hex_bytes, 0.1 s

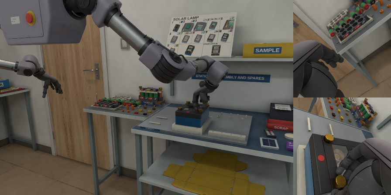R 258 323 1060, 1 100 0, -40 0 92, 27, tips 15 26 124, 22 68 125, 5 68 125, -11 40 66, -27 38 59. L -578 273 1305, 0 100 0, -48 0 -88, 96, tips 15 12 123, 26 -105 124, 5 -106 125, -16 -106 122, -40 -102 103. Base. Camera 451, -1 23 97, 100 3 0

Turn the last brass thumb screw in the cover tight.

7FA7FF800802800597B7E8008008008017F3800800800800800800800800800800800800800800800800000800800800800800800800800800800800800800800800800800800
